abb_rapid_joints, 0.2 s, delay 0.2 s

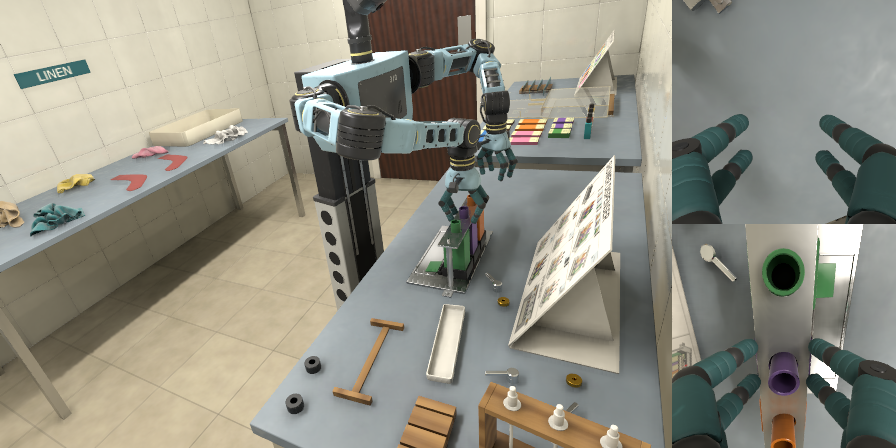R joints 90 27 -107 111 -96 75 70, 384 -47 140, 0 0 -100, -97 -26 0, 43, tips 19 -30 131, 19 29 131, -19 29 131, -19 -30 131. L joints 87 84 -112 138 -110 73 -143, 309 280 121, 0 0 -100, -94 34 0, 61, tips 19 39 131, 19 -39 131, -19 -38 131, -19 38 131. Torso joints 763. Base. Camera 911 -934 686, -68 57 -46, 70 69 -17
T_ROB_R: MoveAbsJ [90.4,26.8,-106.7,110.9,-95.8,74.7,69.8], vmax, fine, tool0;
T_ROB_R: g_MoveTo 43.1;
T_ROB_R: Set_thumb [18.6,-30.3,130.8];
T_ROB_R: Set_index [18.6,29.1,130.7];
T_ROB_R: Set_middle [-18.6,28.9,130.7];
T_ROB_R: Set_ring [-18.6,-30.4,131.1];
T_ROB_L: MoveAbsJ [86.6,83.9,-112.0,137.6,-109.7,73.2,-142.9], vmax, fine, tool0;
T_ROB_L: g_MoveTo 61.1;
T_ROB_L: Set_thumb [18.6,38.6,131.3];
T_ROB_L: Set_index [18.6,-38.6,130.8];
T_ROB_L: Set_middle [-18.6,-38.0,130.7];
T_ROB_L: Set_ring [-18.6,38.5,130.7];
Set_torso [763.4];
Set_base [0.0,0.0,0.0];

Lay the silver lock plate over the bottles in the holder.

T_ROB_R: MoveAbsJ [93.7,27.4,-105.2,112.3,-92.2,76.5,69.7], vmax, fine, tool0;
T_ROB_R: g_MoveTo 29.2;
T_ROB_R: Set_thumb [18.6,-25.7,130.3];
T_ROB_R: Set_index [18.6,23.1,130.4];
T_ROB_R: Set_middle [-18.6,23.3,130.3];
T_ROB_R: Set_ring [-18.6,-23.5,130.1];
T_ROB_L: MoveAbsJ [88.3,83.9,-113.5,137.7,-109.5,73.2,-142.9], vmax, fine, tool0;
T_ROB_L: g_MoveTo 61.4;
T_ROB_L: Set_thumb [18.6,38.8,131.3];
T_ROB_L: Set_index [18.6,-38.9,130.8];
T_ROB_L: Set_middle [-18.6,-37.7,130.7];
T_ROB_L: Set_ring [-18.6,38.8,130.8];
Set_torso [762.4];
Set_base [0.0,-0.1,0.0];
